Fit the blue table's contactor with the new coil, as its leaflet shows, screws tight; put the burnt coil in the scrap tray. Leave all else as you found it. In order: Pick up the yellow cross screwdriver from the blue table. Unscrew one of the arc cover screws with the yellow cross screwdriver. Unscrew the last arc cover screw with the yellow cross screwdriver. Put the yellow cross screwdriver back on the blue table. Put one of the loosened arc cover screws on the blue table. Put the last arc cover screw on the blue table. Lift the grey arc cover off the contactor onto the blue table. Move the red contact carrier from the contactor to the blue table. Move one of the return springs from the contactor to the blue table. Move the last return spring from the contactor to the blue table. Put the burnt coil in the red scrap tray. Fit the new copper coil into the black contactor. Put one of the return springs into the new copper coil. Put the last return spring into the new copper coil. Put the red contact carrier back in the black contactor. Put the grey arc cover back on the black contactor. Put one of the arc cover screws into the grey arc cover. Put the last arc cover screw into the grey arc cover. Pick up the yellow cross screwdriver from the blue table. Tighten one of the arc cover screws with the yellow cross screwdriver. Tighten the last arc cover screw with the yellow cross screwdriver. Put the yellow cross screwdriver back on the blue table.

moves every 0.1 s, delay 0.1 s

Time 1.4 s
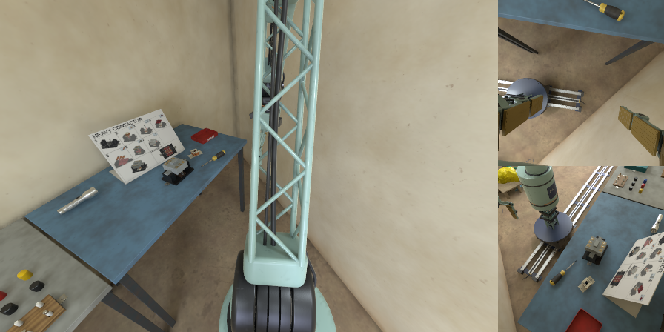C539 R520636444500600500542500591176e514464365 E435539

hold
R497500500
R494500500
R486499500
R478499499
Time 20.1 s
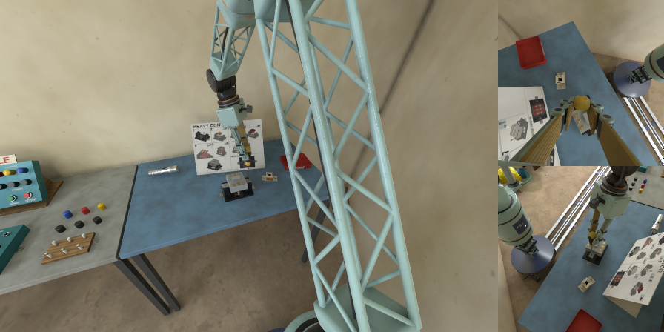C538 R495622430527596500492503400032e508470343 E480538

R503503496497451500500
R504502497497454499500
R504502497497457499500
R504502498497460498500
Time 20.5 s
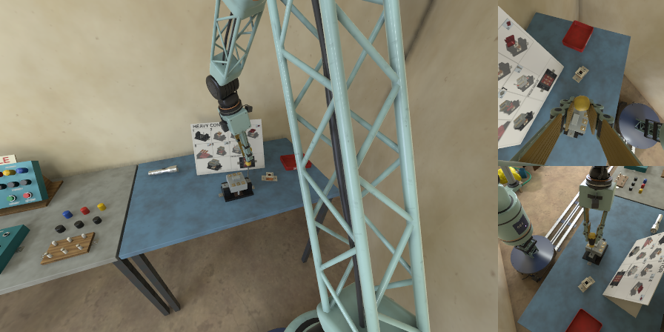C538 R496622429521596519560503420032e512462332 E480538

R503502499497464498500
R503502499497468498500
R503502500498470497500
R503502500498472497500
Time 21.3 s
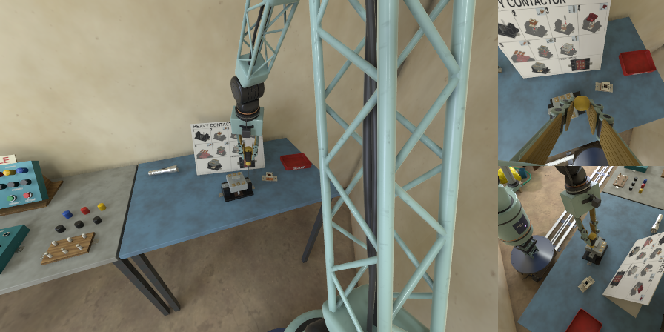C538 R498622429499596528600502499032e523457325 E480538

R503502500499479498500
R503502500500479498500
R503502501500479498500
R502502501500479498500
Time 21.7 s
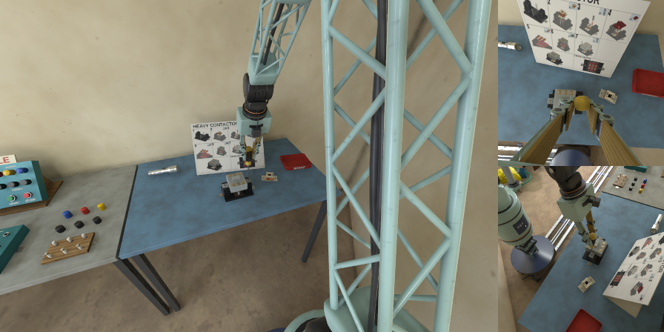C538 R499622429490596527595501532032e527457326 E480538

R502502501500479498500
R502502501500479498500
R502502501500478498500
R502502502500476498500
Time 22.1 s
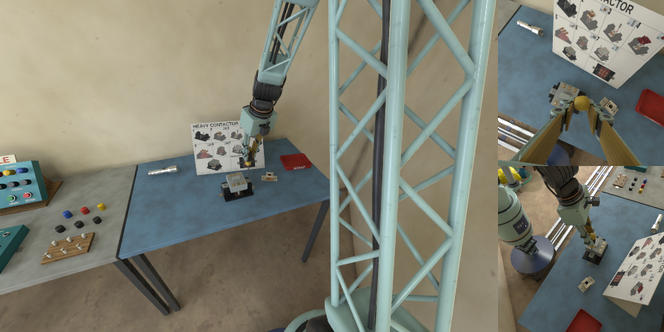C538 R500622429481596522579501562032e530458328 E480538

R502502503500475498500
R502502503501473498500
R501502503501470498500
R500502504502468498500
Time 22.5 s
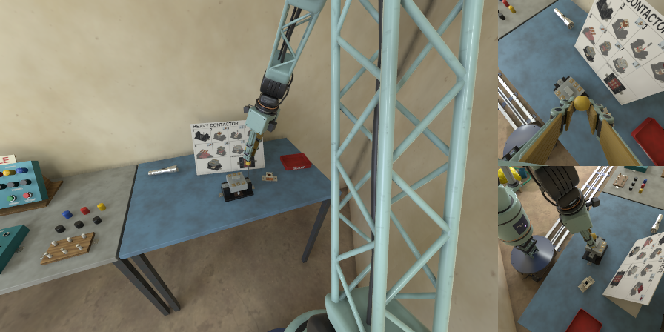C538 R501622430474596511545502589032e533461335 E480538

R499502504502465498500
R499502504503462498500
R498502505503459499500
R497502505503455500500
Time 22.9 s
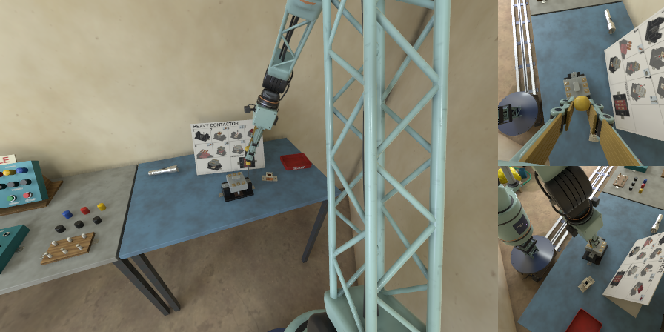C538 R500622432473596492479502598032e533467345 E480538

R496502504503452500500
R495502503503451501500
R495502502503451501500
R495502501502456501500
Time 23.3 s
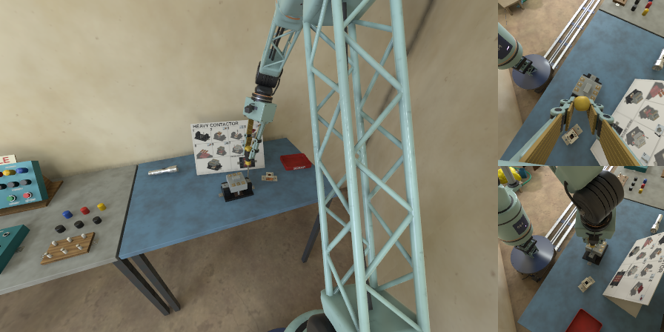C538 R499622433483596477423501563032e528475355 E480538

R496502500502463501500
R498502499502473502500
R500502499502482502500
R500502500501491502500
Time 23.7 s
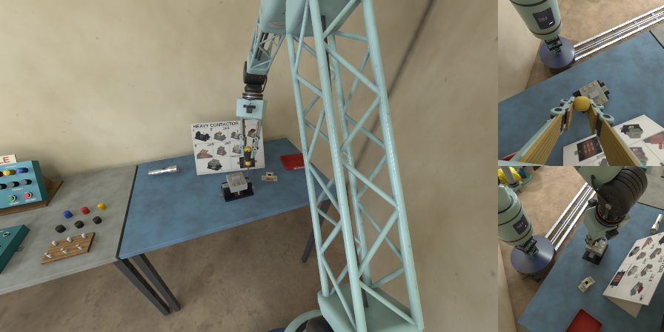C538 R499622433494596473403500524032e523477358 E480538

hold
hold
R500499500500508499500
R502497499500516499500
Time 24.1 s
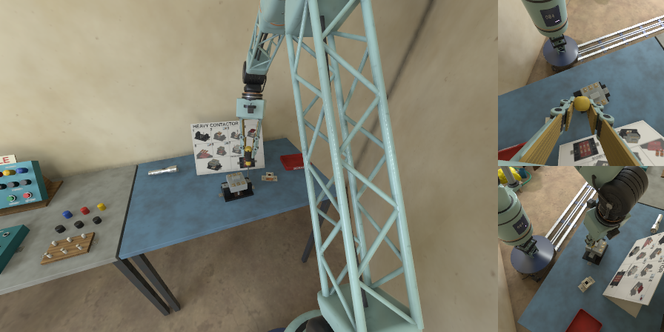C538 R499622433493596473403501526032e523477358 E480538

R503495497500525500500
R504495496500534500500
R503497496500544500500
R502499496500550500500
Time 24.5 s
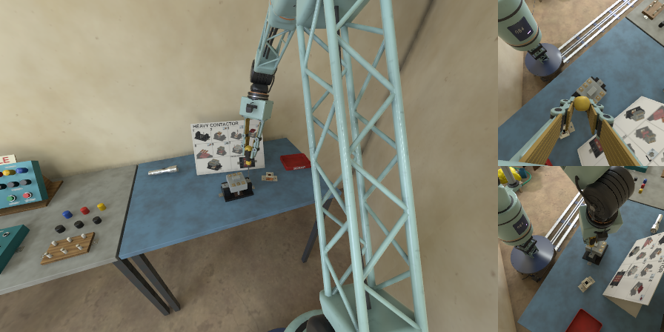C538 R500621432482596480428501570032e529472352 E480538

R501498496500551500500
R500498496501549500500
R499498496501545500500
R499499496500542500500
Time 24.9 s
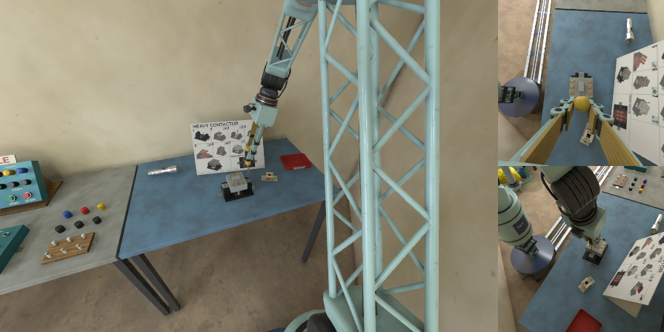C538 R500620430473596498496501600032e533464341 E480538

R499499498500540500500
R499499498500537499500
R498499498500534499500
R498499499500531499500
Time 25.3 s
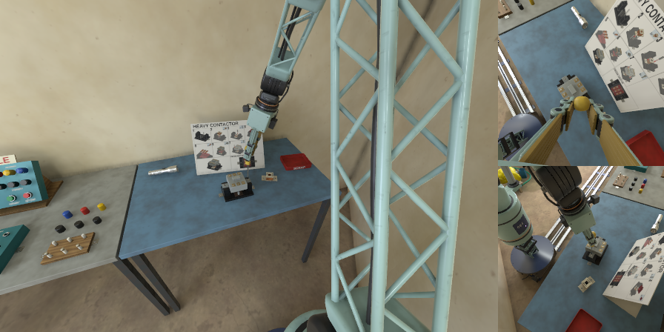C538 R500620429476596513551501586032e532459332 E480538

R498499499500529500500
R498499498500527500500
R499500499500525499500
R499500499499524499500
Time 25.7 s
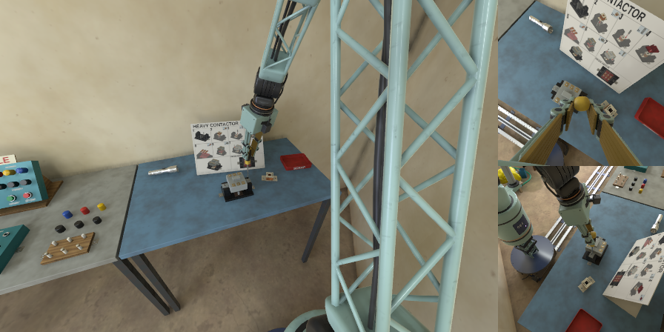C538 R499620429484596522582501557032e529457327 E480538

R498500500500523500500
R498499500500522500500
R498499500500521500500
R498500500500521499500
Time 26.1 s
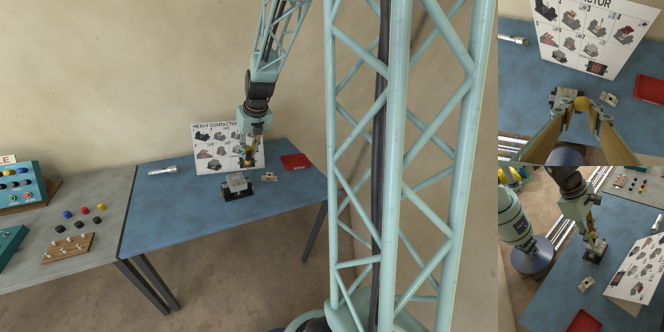C538 R498620429492596526597501526032e526457325 E480538

R498500500500522499500
R498500500500522500500
R498500500500523500500
R498500501500524500500
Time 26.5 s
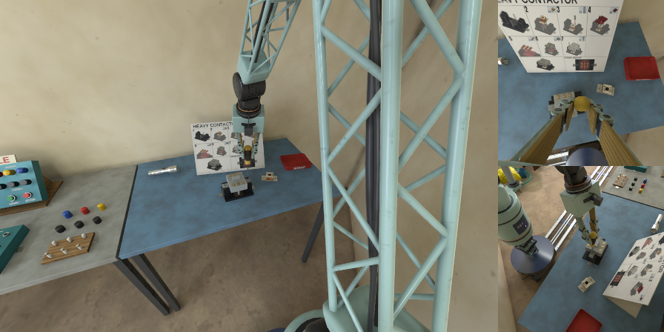C538 R497620429502596527599501487032e522457325 E480538

R498500501500525499500
R498500501500526499500
R498500501500528500500
R498500502500530500500
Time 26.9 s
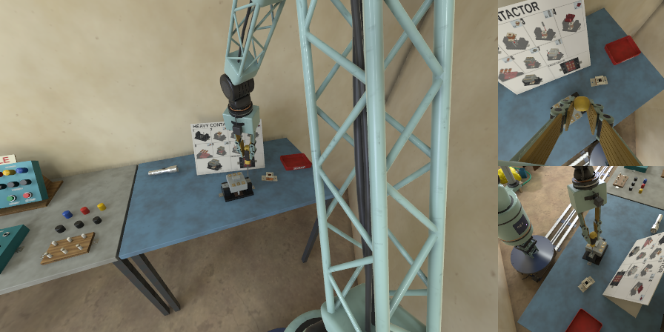C538 R496620429513596523585501448032e517459327 E480538

R498500503500533499500
R498500503500536499500
R498501503500538499500
R500500504500542500500
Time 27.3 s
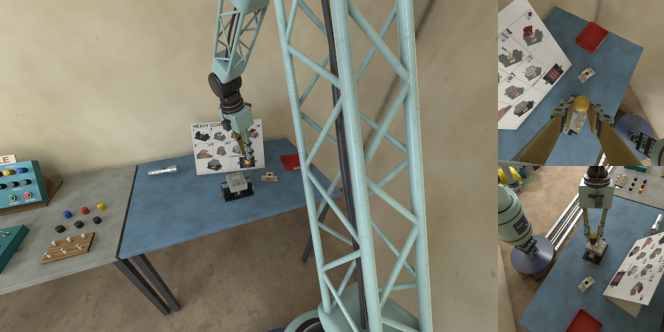C538 R496620430523596514551501414032e511464334 E480538

R500501504500545500500
R500501503500543500500
R500501502500538500500
R501501501500529500500
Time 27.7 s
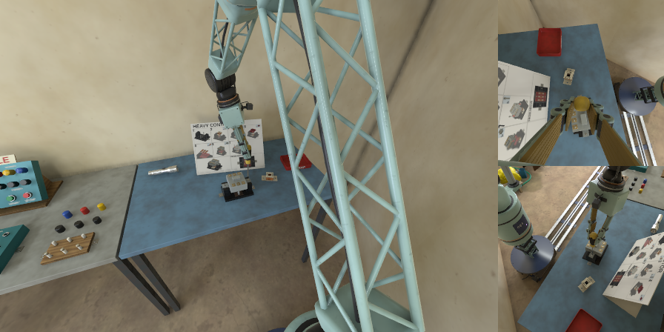C538 R496620432527596498488501401032e508470344 E480538

R501502500500520500500
R500504499500511500500
R499505499
R499503498500495500500
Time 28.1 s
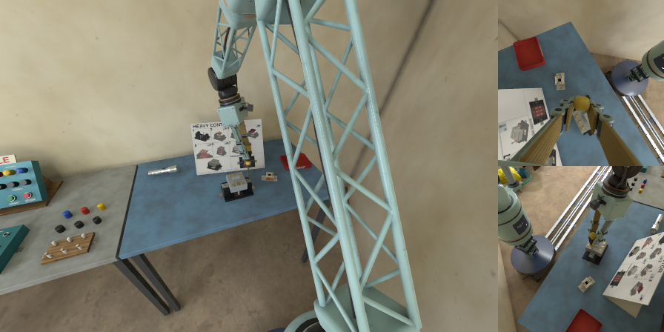C538 R496622431526596492469501405032e508473347 E480538

R499502497500487500500
R500502497499477500500
R501502496499468500500
R502502496499461500500
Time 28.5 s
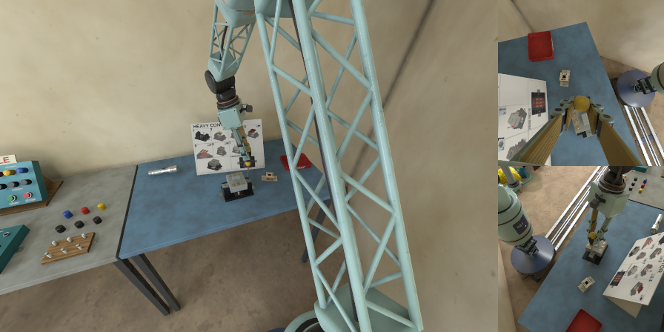C538 R496622430528596503502502400032e508469341 E480538

R503502496498456500500
R503502497497456500500
R504502498497459499500
R503502499498462499500
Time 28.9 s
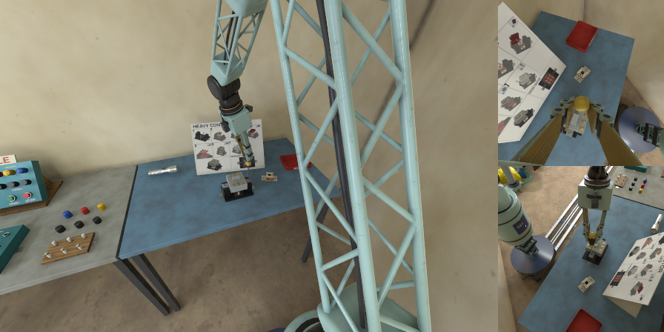C538 R497622429519596520563503423032e513461331 E480538

R503502499498465498500
R503502500498468498500
R503502500498471498500
R502502500499473497500
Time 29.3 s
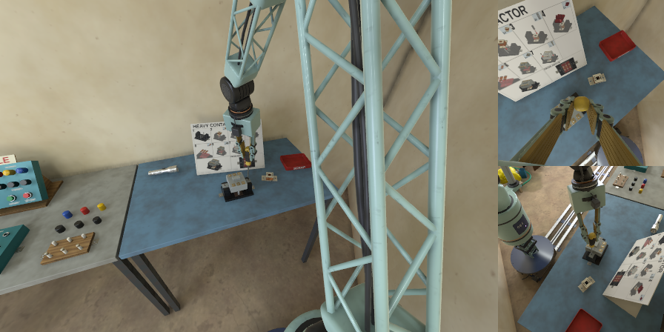C538 R498622429506596527595503469032e519458326 E480538

R501502500499475497500
R502502500499477498500
R503502501499478498500
R502502500500479498500
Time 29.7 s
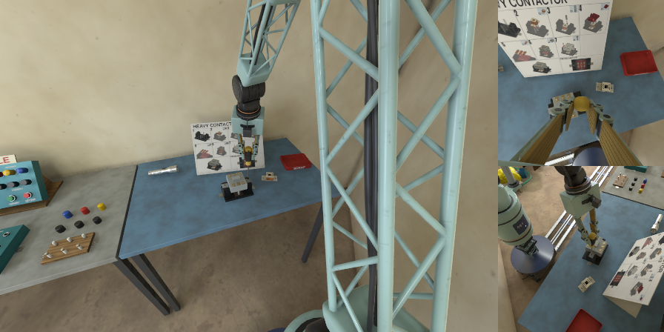C538 R498622429497596527600503500032e523457325 E480538

R502502500500479498500
R502502501500479498500
R502502502500479498500
R502502501500479498500
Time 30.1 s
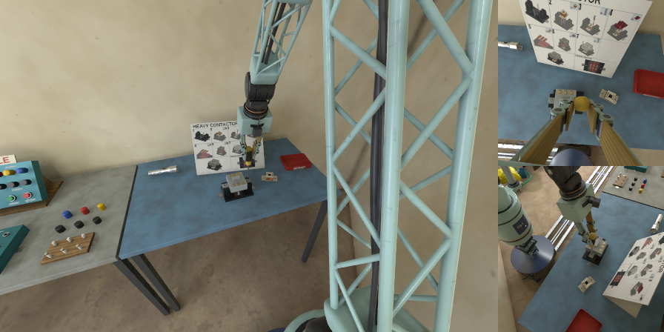C538 R499622429488596525594503533032e527457326 E480538

R502502501501479498500
R502502501501478498500
R501502502501477497500
R501502503500475497500
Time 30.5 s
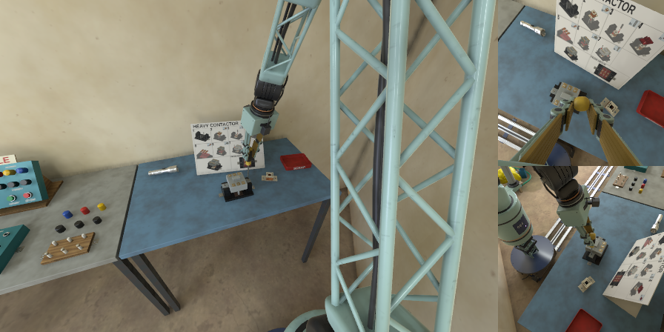C538 R500622429480596520577503564032e530458329 E480538

R502502503501473498500
R502502503502471499500
R501502503502468498500
R499502504502465497500
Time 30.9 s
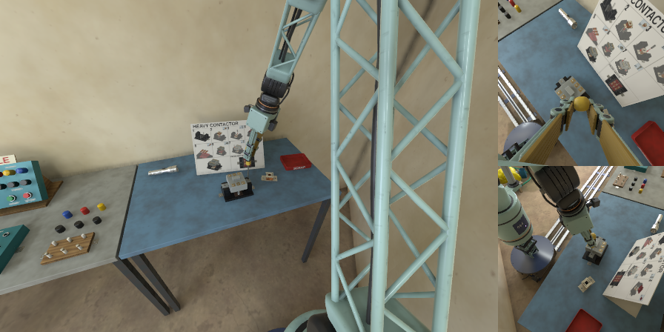C538 R500622430473596509541503591032e533462336 E480538

R499502505502462498500
R499502505503459499500
R498502504503456500500
R496502504503454500500
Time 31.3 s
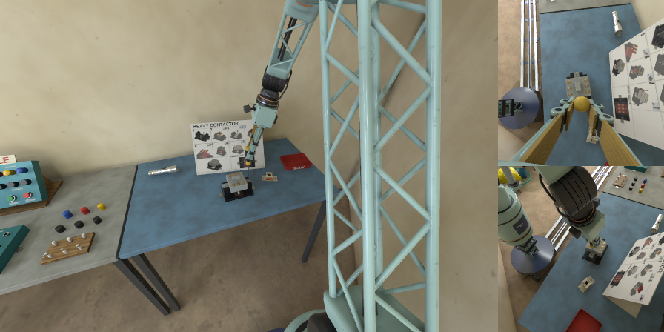C538 R500622432473596491478503598032e533468347 E480538

R495502503503452500500
R495502502503449501500
R496502501503452501500
R497502501502459502500
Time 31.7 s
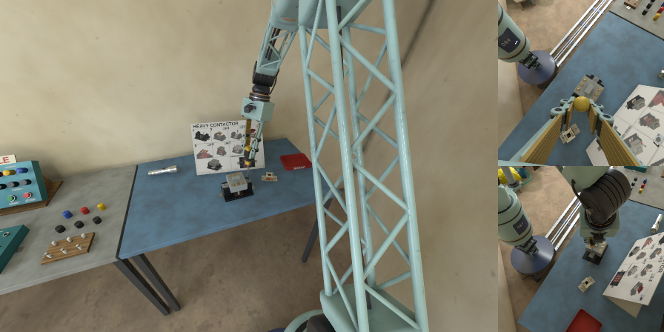C538 R499622433486596476417503556032e526476356 E480538

R498502500502468502500
R499502499501478502500
R500502499501487501500
R500502500
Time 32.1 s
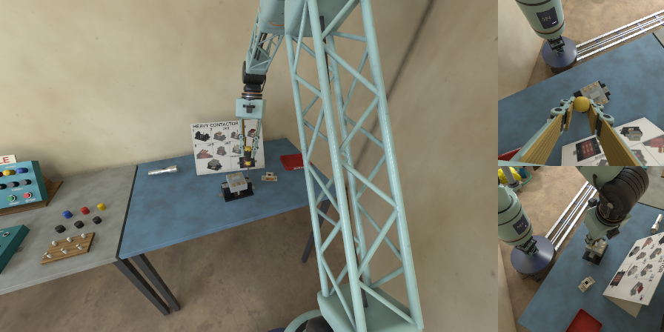C538 R498622433495596473403501523032e522477358 E480538

hold
hold
R500502500501502500500
R501499499501507500500
